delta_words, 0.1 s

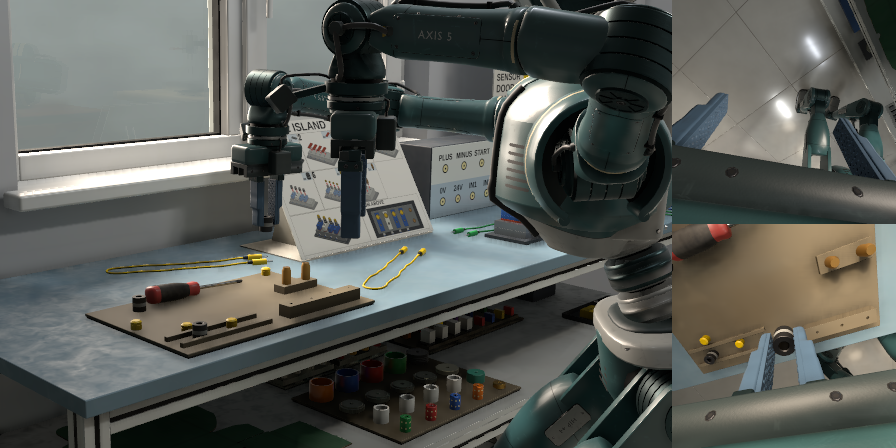R -110 317 1549, -2 100 0, 76 2 65, 21. L 23 216 1072, 0 100 0, 8 0 100, 110. Base. Camera 475, 0 21 98, 100 -1 0

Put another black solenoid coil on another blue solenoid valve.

R right 44 down 1 away 49 tipright 1 close 21 L right 0 tipaway 0
